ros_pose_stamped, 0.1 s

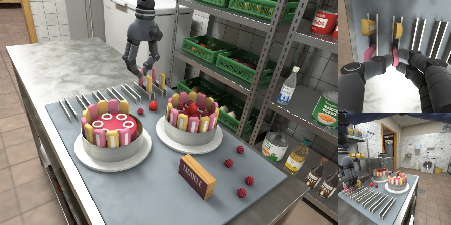R 839 189 87, -5 1 -100, -100 8 5, 4, tips 0 -14 176, 15 13 178, -15 12 178. Base. Camera 370 -438 434, 59 59 -55, 74 -66 9
pose: {position: {x: 0.8391, y: 0.1887, z: 0.0871}, orientation: {x: 0.680, y: -0.733, z: -0.019, w: 0.016}}
gripper: {position: 0.0043}
thumb: {thumb_x: 0.0000, thumb_y: -0.0140, thumb_z: 0.1761}
index: {index_x: 0.0152, index_y: 0.0130, index_z: 0.1776}
middle: {middle_x: -0.0152, middle_y: 0.0125, middle_z: 0.1781}
base: {forward: 0.0000, left: 0.0000, turn_left: 0.000}

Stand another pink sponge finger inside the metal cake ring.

pose: {position: {x: 0.8388, y: 0.1886, z: 0.0874}, orientation: {x: 0.680, y: -0.733, z: -0.019, w: 0.016}}
gripper: {position: 0.0000}
thumb: {thumb_x: 0.0000, thumb_y: -0.0069, thumb_z: 0.1729}
index: {index_x: 0.0152, index_y: 0.0075, index_z: 0.1752}
middle: {middle_x: -0.0152, middle_y: 0.0071, middle_z: 0.1756}
